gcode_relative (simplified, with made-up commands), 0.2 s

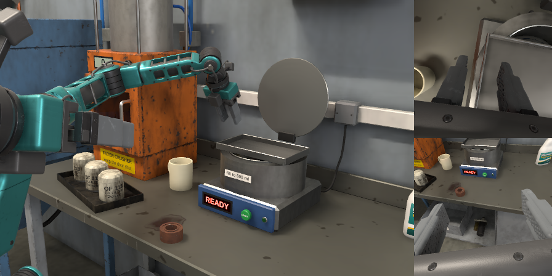R 400 -108 1290, 8 94 -32, 99 -5 11, 94. L 344 712 1136, 17 46 -87, 94 -35 0, 40. Camera 687 -510 1418, -31 91 -26, 95 33 1

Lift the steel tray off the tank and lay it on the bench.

T2 G91 G1 X0.9 Y0.4 Z-9.2
